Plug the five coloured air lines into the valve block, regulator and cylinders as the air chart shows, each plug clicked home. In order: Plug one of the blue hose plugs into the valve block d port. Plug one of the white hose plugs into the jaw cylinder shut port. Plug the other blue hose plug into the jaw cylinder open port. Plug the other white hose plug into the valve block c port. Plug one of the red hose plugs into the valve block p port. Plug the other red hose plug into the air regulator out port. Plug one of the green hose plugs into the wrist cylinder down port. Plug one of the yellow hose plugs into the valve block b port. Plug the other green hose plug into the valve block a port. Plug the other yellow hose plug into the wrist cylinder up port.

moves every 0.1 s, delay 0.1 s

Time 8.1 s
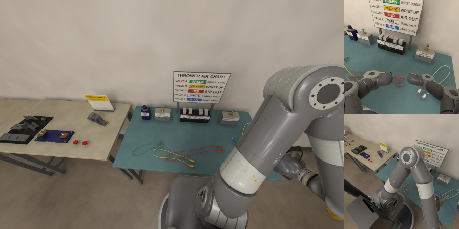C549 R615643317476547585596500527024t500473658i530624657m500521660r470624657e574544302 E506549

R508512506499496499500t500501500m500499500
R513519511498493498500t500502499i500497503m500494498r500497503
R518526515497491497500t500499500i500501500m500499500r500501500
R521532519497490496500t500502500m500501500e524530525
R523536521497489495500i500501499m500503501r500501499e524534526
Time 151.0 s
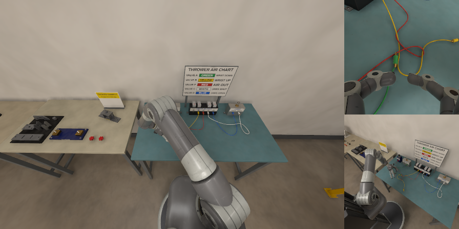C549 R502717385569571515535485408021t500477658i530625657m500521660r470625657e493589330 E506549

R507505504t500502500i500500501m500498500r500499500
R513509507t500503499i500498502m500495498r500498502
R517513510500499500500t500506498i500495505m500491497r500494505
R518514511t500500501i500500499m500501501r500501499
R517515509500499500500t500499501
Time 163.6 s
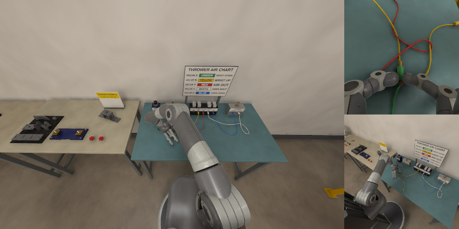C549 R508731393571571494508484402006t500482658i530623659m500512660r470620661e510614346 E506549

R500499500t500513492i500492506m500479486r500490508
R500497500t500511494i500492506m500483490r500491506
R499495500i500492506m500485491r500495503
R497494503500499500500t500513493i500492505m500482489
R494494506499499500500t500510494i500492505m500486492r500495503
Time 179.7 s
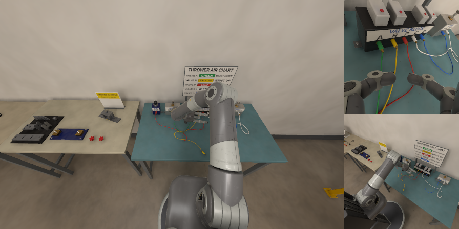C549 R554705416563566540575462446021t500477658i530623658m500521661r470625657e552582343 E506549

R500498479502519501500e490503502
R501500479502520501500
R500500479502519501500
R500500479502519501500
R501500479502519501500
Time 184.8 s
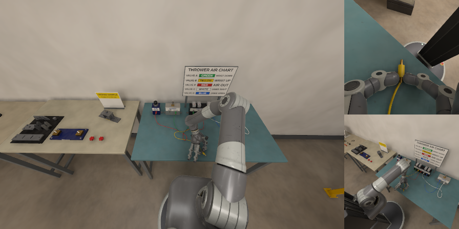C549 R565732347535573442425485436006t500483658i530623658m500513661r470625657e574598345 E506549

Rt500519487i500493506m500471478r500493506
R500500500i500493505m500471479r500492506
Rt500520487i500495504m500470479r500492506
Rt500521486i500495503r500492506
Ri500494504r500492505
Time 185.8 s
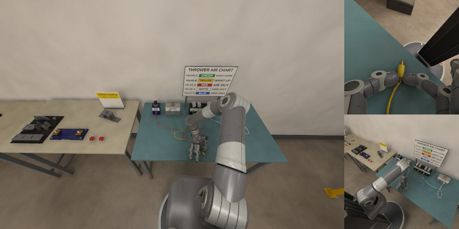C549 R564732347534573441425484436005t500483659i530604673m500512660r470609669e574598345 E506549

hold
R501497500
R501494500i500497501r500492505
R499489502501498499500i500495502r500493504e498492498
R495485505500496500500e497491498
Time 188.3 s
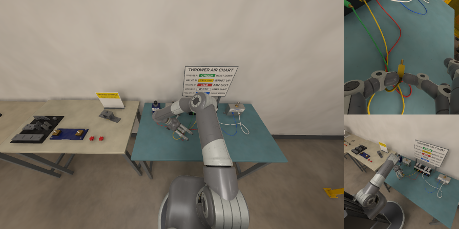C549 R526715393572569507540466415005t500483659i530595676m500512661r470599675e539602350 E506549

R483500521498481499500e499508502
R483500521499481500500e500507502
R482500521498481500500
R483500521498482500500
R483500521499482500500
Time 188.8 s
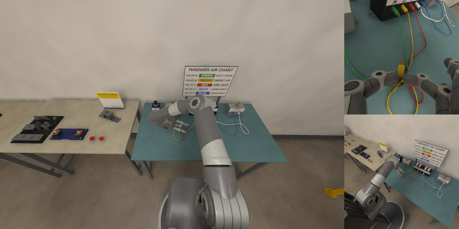C549 R516715406567568529567462436005t500483659i530595676m500512661r470599675e538606351 E506549

R484501519499481499500
R483502518499481499500e506508502
R483502517499481499500
R484502517499481498500
R483502516500482498500
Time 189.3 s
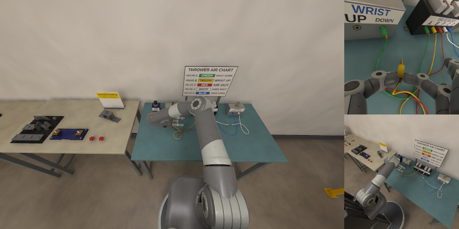C549 R506716417555567549583457464005t500483659i530595676m500512661r470599675e540610352 E506549

R483503516500482498500
R484503516500481498500
R487503517500483499500e511505501
R489504517500486499500e509510502
R491506517500489500500
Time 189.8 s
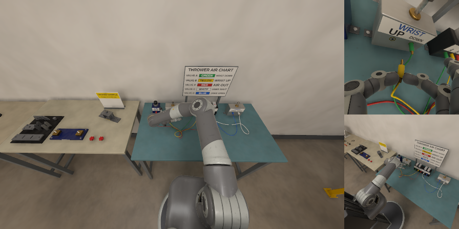C549 R497718427541566564588453492005t500483659i530595676m500512661r470599675e542613353 E506549

R494507515500492500500
R498506511
R501504507500499501500
R501502504
hold
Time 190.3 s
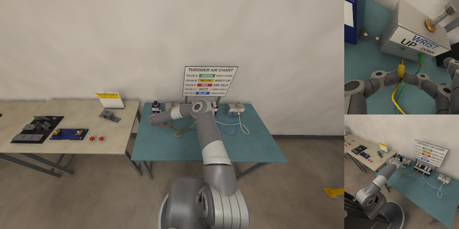C549 R495721432536566566588453499005t500483659i530595676m500512661r470599675e543617353 E506549

hold
hold
Rt500521484i500516491m500471479r500515491
Ri500518490r500518489
Ri500518489r500517488
Ri500517488r500512490
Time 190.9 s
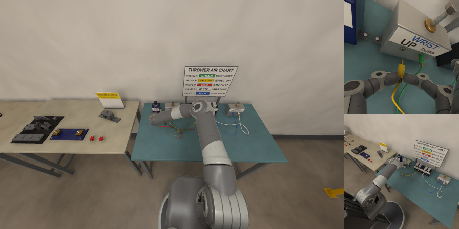C549 R495721432536566566588453499005t500483659i530611667m500512661r470616665e543617353 E506549

Ri500515488
hold
hold
Rr500507494
hold
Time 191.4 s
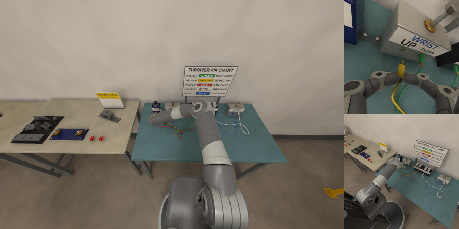C549 R495721432536566566588453499005t500483659i530626656m500512661r470617663e543617353 E506549

hold
R501500503500499500500
R501500507
R502500511499498500500
R501500513
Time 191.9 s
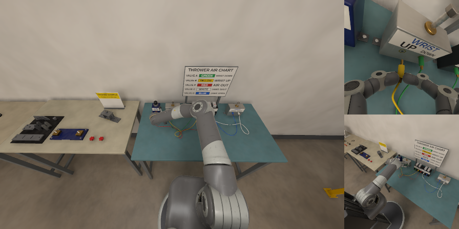C549 R496721435535566566588453501005t500483659i530626655m500512661r470620661e543617353 E506549

R502499513499499500500
R501500511500499500500
R501500509
R500500508501501500500
R501498509e497507501
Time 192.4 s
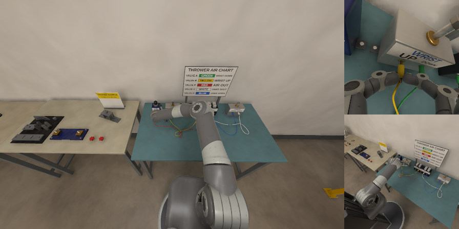C549 R496721441534566566588453501005t500484659i530626655m500512661r470620661e542619353 E506549

R502498511501502500500
R502498511
R502497514
R503498515
R503499512
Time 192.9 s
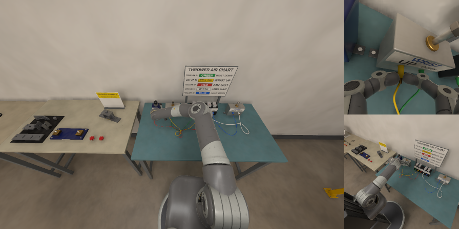C549 R496720444536567566588453500005t500484658i530626655m500513661r470620661e541620354 E506549

R503498510
hold
hold
hold
R502499505
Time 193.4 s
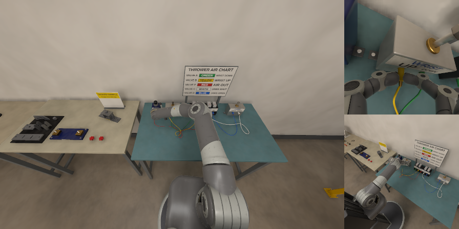C549 R496720445535566566588453500006t500484658i530626655m500513661r470620661e541621354 E506549

R501499502
R501499500
R500499499501500500500
R500500498
R500500497
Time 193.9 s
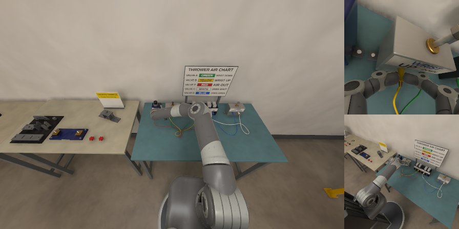C549 R496720444536566567588453499005t500484659i530626655m500512661r470620661e541620353 E506549

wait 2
R500500498t500511493m500484491
Rt500499500m500499500r500501500
R500500499t500498500m500501500
Rt500497500m500503500
R500500499t500496500m500505500r500499501
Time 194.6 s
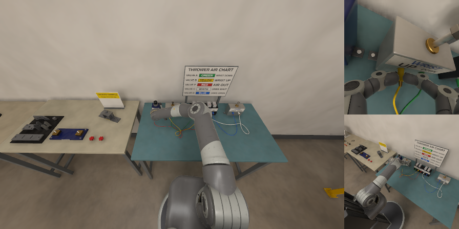C549 R496720445536566567588453499006t500483658i530626655m500512662r470620661e541620353 E506549

Rt500493500m500509500r500501499
Rt500495500i500499501m500507499r500503498
Rm500504499r500504497
Rt500500499m500501499
Rt500498499m500502499
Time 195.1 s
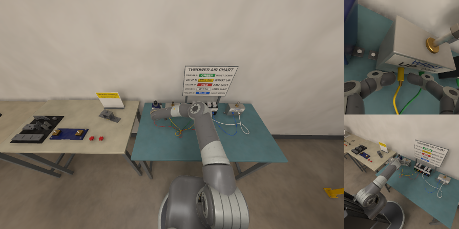C549 R496720444536566567588453499021t500477658i530625656m500521661r470624658e541620353 E506549

R499498498t500498500r500501499
R498495495
R496491491
R495488487500500501500
R496483481500500503500e511483499
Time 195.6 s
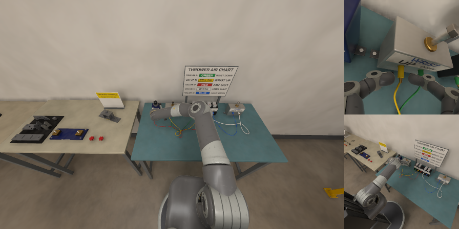C549 R495717441535566567589453499024t500475658i530625656m500523660r470623659e541616353 E506549

R498477477501500505500e519475497
R500472473501500508500e524469495
R502468469501500510500e530466492
R504465466501500512500
R505465466501500513500
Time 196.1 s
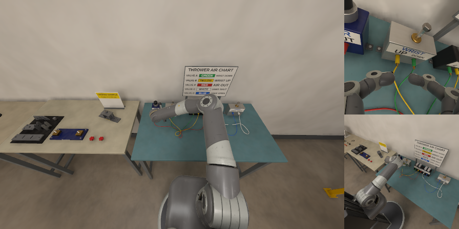C549 R494703426525568569594467499024t500475658i530625656m500523660r470623659e556599349 E506549

R505469470501500512500
R504474475501500509500e526477486
R502481482501500507500
R501488489500500504500
R501494495500500502500
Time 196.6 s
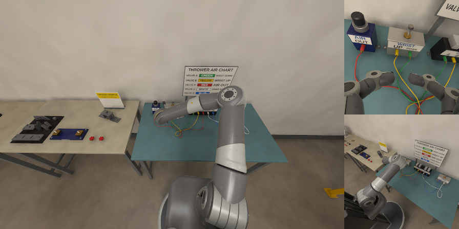C549 R496689413512570571599485499024t500475658i530625656m500523660r470623659e569587342 E506549

hold
hold
hold
hold
hold
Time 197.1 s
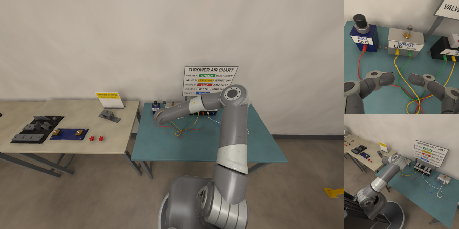C549 R496688412511570571599486499024t500475658i530625656m500523660r470623659e569586342 E506549

R500500500
hold
hold
hold
hold
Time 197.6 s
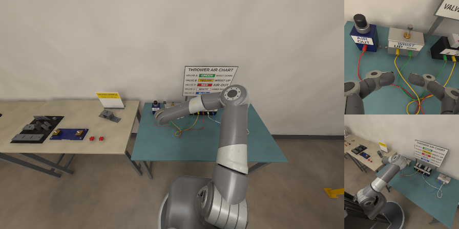C549 R496688412511570570599486499024t500475658i530625656m500523660r470623659e569586342 E506549

done
